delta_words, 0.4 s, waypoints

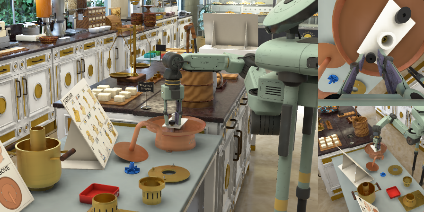R 57 543 1882, 0 100 0, 95 0 30, 35. Base. Camera 668, 0 25 97, 100 0 0

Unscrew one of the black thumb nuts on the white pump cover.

R left 1 away 1 cw 47 B500500500
